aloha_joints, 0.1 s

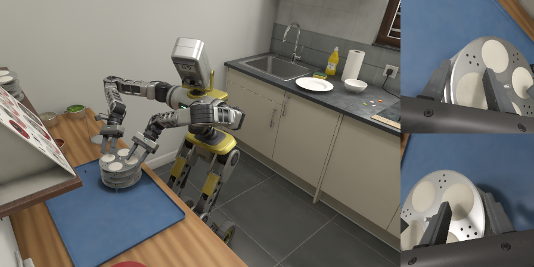R joints 93 69 -94 131 -123 51 71, 467 -182 143, 66 33 -67, 16 -94 -31, 46. L joints 118 7 -114 118 57 -73 -41, 441 -34 143, 73 -9 -67, 16 -94 31, 46. Torso joints 294. Base. Camera 1098 818 931, -68 -51 -52, -61 79 3
[2.055, 0.117, -1.986, 2.061, 0.997, -1.281, -0.715, 0.42, 1.617, 1.211, -1.637, 2.280, -2.142, 0.890, 1.240, 0.42, 0.294, 0.000, 0.000, 0.000]

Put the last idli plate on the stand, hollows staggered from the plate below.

[2.105, 0.199, -1.964, 2.117, 1.034, -1.274, -0.758, 0.42, 1.679, 1.217, -1.602, 2.223, -1.997, 0.948, 1.128, 0.42, 0.294, 0.000, 0.000, 0.000]
